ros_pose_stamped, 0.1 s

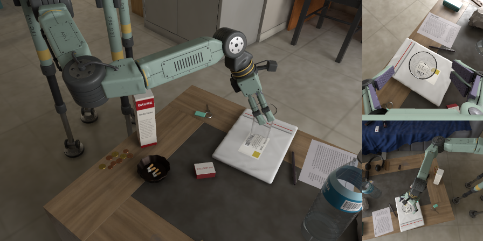R 408 639 163, 1 52 -85, 100 -1 0, 120. Camera 1093 398 719, -74 -1 -67, -2 100 1
pose: {position: {x: 0.4080, y: 0.6387, z: 0.1625}, orientation: {x: -0.685, y: -0.676, z: -0.193, w: 0.191}}
gripper: {position: 0.1200}

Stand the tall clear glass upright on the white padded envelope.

pose: {position: {x: 0.4079, y: 0.6222, z: 0.2023}, orientation: {x: -0.686, y: -0.676, z: -0.191, w: 0.190}}
